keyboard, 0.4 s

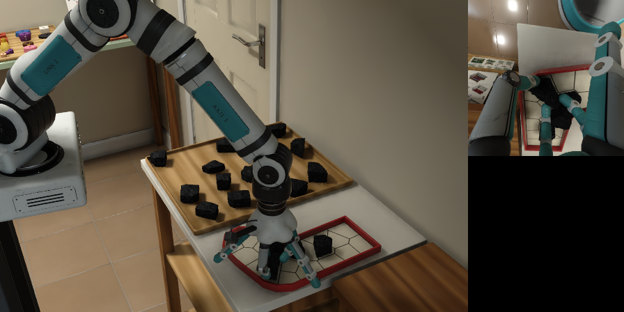R 57 805 867, 0 100 0, 36 0 93, 48, tips 0 -31 146, 109 -35 133, 19 27 147, -19 26 146, -106 -35 135. Base. Camera 849, -2 52 85, 100 3 0

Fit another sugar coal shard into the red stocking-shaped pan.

> a1 f8 s1 x15
